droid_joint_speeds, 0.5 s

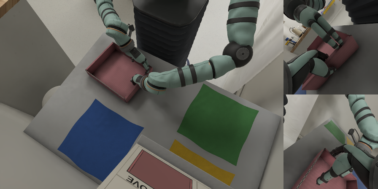R joints 28 13 -40 102 70 -90 0, 364 36 867, 1 1 -100, 18 98 1, 78, tips 12 -6 105, 18 84 105, 4 85 104. L joints 48 37 -61 81 109 -65 -43, 436 78 823, 1 0 -100, 12 99 0, 4, tips 15 -37 103, 20 -53 104, 3 -54 104. Torso joints 315. Base. Camera 718 282 1598, -30 -21 -93, -51 86 -3

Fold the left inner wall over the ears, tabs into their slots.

[0.00, 0.00, 0.00, 0.00, 0.00, 0.00, 0.00, 0.04, 0.000, 0.000, 0.000, 0.000, 0.000, 0.000, 0.000, -0.002, 0.002, 0.00, 0.01, 0.00, 0.02, 0.00, 0.00, 0.02, 0.80, -0.001, 0.036, 0.008, 0.005, -0.028, 0.005, 0.000, -0.020, 0.003, 0.000, 0.000, 0.000, 0.000]
